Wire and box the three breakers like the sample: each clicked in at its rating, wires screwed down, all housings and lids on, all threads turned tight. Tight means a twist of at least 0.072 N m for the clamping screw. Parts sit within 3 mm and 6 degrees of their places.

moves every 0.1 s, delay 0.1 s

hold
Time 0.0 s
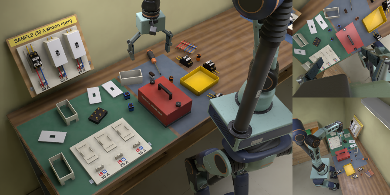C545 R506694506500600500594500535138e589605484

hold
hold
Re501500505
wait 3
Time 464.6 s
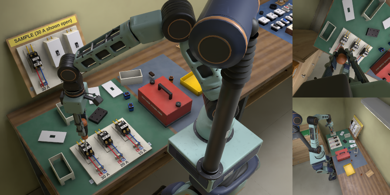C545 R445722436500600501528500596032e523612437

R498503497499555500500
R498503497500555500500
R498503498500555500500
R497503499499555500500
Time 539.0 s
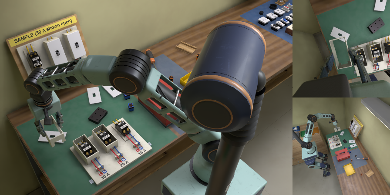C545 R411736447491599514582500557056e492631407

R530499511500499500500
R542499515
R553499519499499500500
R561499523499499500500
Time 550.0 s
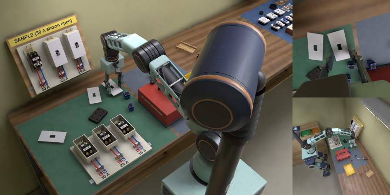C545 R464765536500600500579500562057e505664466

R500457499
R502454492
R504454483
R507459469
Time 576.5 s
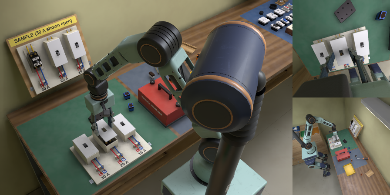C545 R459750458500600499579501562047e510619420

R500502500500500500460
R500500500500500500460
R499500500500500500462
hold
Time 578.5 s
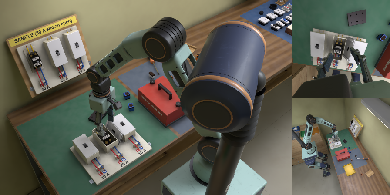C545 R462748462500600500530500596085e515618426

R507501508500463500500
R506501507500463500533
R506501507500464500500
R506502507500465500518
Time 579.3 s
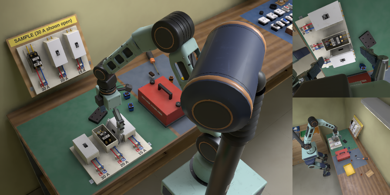C545 R466751467499600500442500581133e520619435

R500504500
hold
R500500500
hold
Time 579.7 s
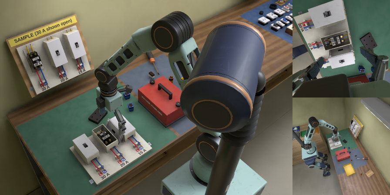C545 R467753467499600500438500579133e520620436

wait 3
R500504500
R501508499
R501512498
R501514498
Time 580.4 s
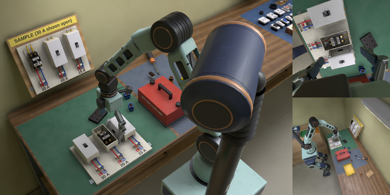C545 R467755467499600500439500579133e518621437

R501514499
R501513500
R501511500
R500510500
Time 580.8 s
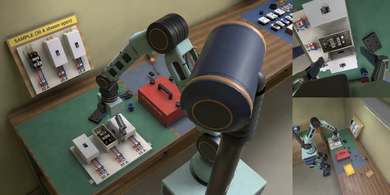C545 R467761467499600500439500579133e516623439

R500508500
R500505500
R500502500501500500500
hold
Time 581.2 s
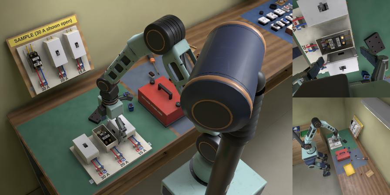C545 R467764467499600500439500579133e515625440

R500500500
hold
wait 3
R500500500500500500475
hold
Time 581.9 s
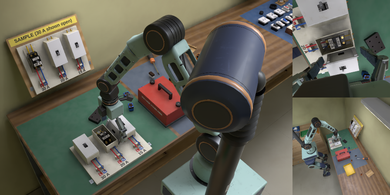C545 R467764467499600501439499579133e515625439

hold
hold
hold
hold
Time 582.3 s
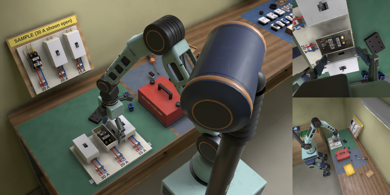C545 R467764467499600501439499579111e515625439

hold
R500500500500500500496
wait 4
R500497500
R500494500
R501490500
R501487500
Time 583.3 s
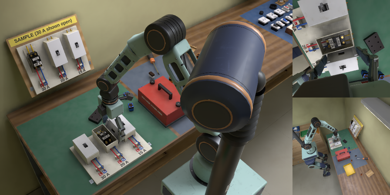C545 R467761467499600501439499579111e516623438

R500481501
R500476501
R501474500
R501475500
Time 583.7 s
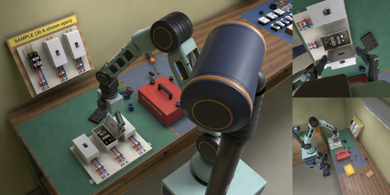C545 R468753467499600501439499579111e519620436

R500480500
R500486500
R500493500
R500497500
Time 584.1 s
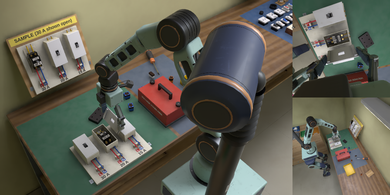C545 R468745467499600501439499579111e524616432

hold
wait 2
R503498502500500499500
R507497503501500498500
R514495507503500496500
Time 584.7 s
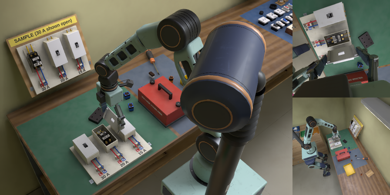C545 R469745468500600501439500579111e524616432

R521494509505500493500
R528496513508500489500
R534499517510500487500
R536501519511500485500
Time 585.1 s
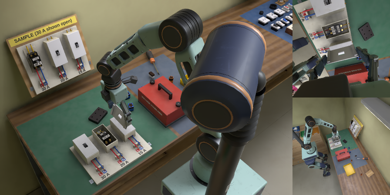C545 R477743471509599508439500579111e524615429

R537503520512500485500
R537508520512500485500
R536512519512500485500e477511496
R533518517511500486500e471515498
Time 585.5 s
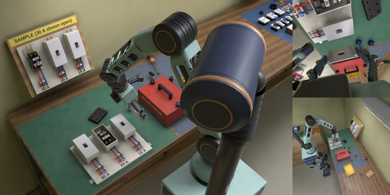C545 R493744480530592524439499579111e520616427

R528522515510500487500e470519502
R521524512507500490500e471521504
R514525508505500493500e474521504
R507524504503500496500
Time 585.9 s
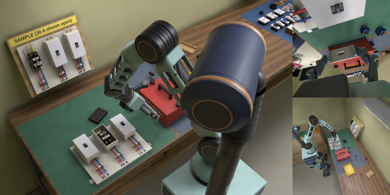C545 R506755487547580536439500579111e505626428

R503523502502500498500
R501519501
R500514500
R499509499
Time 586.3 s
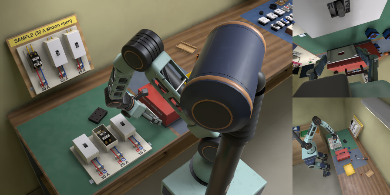C545 R507763488550578538439500579111e499631430

R499505499
hold
R500500500
hold
hold
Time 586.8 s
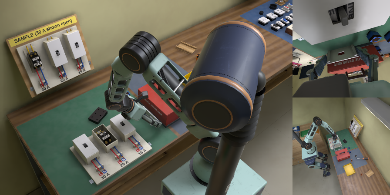C545 R507766488549578538439500579111e498633430

hold
R500501500
R499503500
R499505499
R498505498
R496504497500499501500
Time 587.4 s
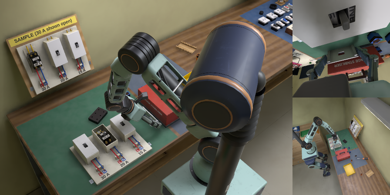C545 R506767487550578538439500579111e497634430

R494504496499499502500
R493504495497499502500
R494503496497500502500
R494503496498500502500
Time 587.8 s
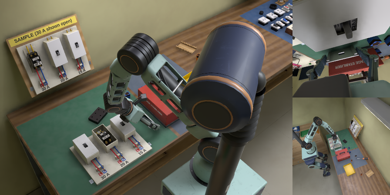C545 R504768486548579537439500579111e497634430

R493503495498500503500
R493503495498500503500
R494502495498500502500
R494502496498500503500
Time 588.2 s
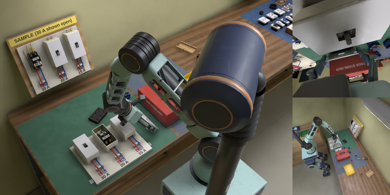C545 R502769484545582536439499579111e497633430

R494502496497500504500
R495503496496500505500
R496504496495500506500
R497503497494500507500
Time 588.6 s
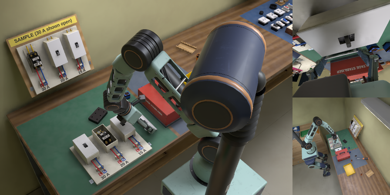C545 R499770482541586532439500579111e499632432

R497503497494500508500
R497503497494500508500
R496504497494500508500
R496504497493501509500
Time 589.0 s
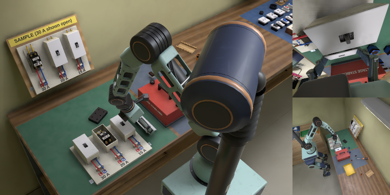C545 R498771481530592524438500579111e507629437

R497504498493501510500
R497503498492500510500
R497504498492500511500
R497505498492500511500
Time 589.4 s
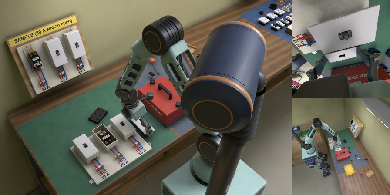C545 R497772480519597515438500579112e514627442

R498504498492500511500
R498504498493500510500
R498504499493501509500
R498504499494501508500
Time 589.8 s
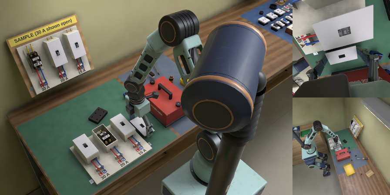C545 R496773479504600503438500579112e528626452

R499503499496500506500
hold
hold
hold
